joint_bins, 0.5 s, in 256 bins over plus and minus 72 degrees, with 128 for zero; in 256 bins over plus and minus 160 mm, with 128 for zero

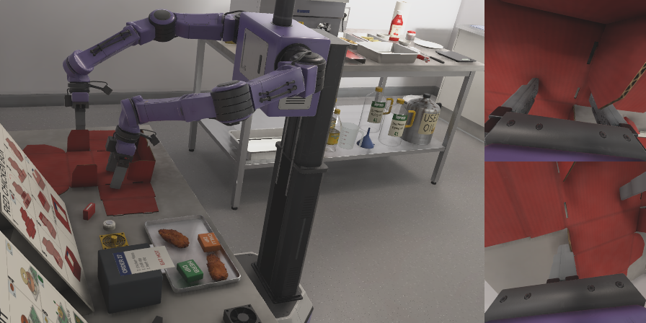R joints 89 18 64 51 -34 -71 41, 641 -108 899, 1 35 -94, 0 94 35, 0. L joints 84 31 72 89 -89 -72 84, 567 122 858, 26 0 -97, 1 100 0, 94. Torso joints 801. Base. Camera 756 1461 1603, -36 -82 -44, -93 34 13

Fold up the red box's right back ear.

136 117 115 141 104 149 148 0 128 128 128 127 128 128 128 254 129 128 128 128
